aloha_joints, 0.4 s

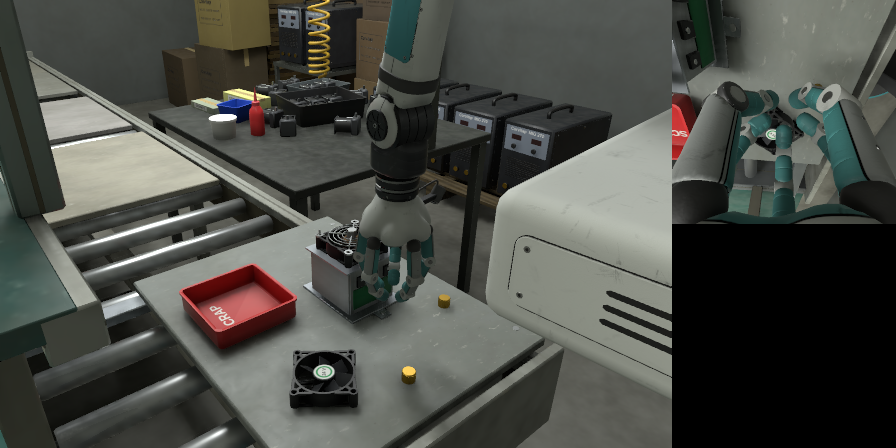R joints 9 49 119 0 12 -137, 472 -66 126, 0 0 -100, -62 78 0, 27, tips 0 -22 147, 21 -7 147, 13 17 147, -13 18 147, -21 -7 147. Torso joints 855. Base. Camera 28 452 566, 66 -60 -44, -68 -73 -1
[0.160, 0.852, 2.075, -0.008, 0.210, -2.393, 0.17, 0.000, -0.022, 0.147, 0.021, -0.007, 0.147, 0.013, 0.017, 0.147, -0.013, 0.018, 0.147, -0.021, -0.007, 0.147, 0.855, 0.000, 0.000, 0.000]

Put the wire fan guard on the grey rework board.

[0.204, 0.842, 1.841, -0.006, 0.458, -2.292, 0.18, 0.000, -0.022, 0.147, 0.020, -0.007, 0.147, 0.012, 0.017, 0.147, -0.013, 0.017, 0.147, -0.021, -0.007, 0.147, 0.854, 0.000, 0.000, 0.000]
